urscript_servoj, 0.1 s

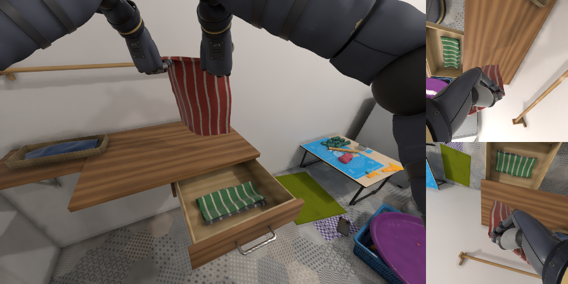R joints 126 8 -86 67 80 -94 -116, 640 -36 1165, 98 -12 -17, -17 2 -98, 0, tips 14 40 124, 21 49 125, 4 49 126, -13 48 122, -28 49 109. L joints 126 31 -91 71 93 -79 -150, 686 169 1165, 96 -21 -18, 17 -4 98, 0, tips 14 -42 124, 22 -49 125, 3 -46 125, -12 -47 121, -28 -49 110. Torso joints 487. Base. Head 0 33. Camera 139 -1 1219, 84 0 -54, 0 -100 0
servoj([2.2015, 0.1426, -1.5085, 1.1647, 1.4020, -1.6389, -2.0320]) # right
rq_move(255) # right
set_thumb([0.014, 0.040, 0.124]) # right
set_index([0.021, 0.049, 0.125]) # right
set_middle([0.004, 0.049, 0.126]) # right
set_ring([-0.013, 0.048, 0.122]) # right
set_little([-0.028, 0.049, 0.109]) # right
servoj([2.1993, 0.5355, -1.5895, 1.2380, 1.6169, -1.3812, -2.6119]) # left
rq_move(255) # left
set_thumb([0.014, -0.042, 0.124]) # left
set_index([0.022, -0.049, 0.125]) # left
set_middle([0.003, -0.046, 0.125]) # left
set_ring([-0.012, -0.047, 0.121]) # left
set_little([-0.028, -0.049, 0.110]) # left
set_torso([0.487])
set_base([0.000, 0.000, 0.0000])
set_head([0.0010, 0.5751])

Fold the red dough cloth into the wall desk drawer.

servoj([2.2017, 0.1376, -1.5083, 1.1593, 1.4015, -1.6398, -2.0317]) # right
set_thumb([0.020, 0.076, 0.105]) # right
set_index([0.019, 0.029, 0.115]) # right
set_middle([0.005, 0.037, 0.120]) # right
set_ring([-0.012, 0.048, 0.122]) # right
set_little([-0.028, 0.050, 0.109]) # right
servoj([2.1985, 0.5411, -1.5878, 1.2415, 1.6174, -1.3811, -2.6147]) # left
set_thumb([0.020, -0.076, 0.105]) # left
set_index([0.018, -0.029, 0.115]) # left
set_middle([0.005, -0.037, 0.119]) # left
set_ring([-0.012, -0.048, 0.121]) # left
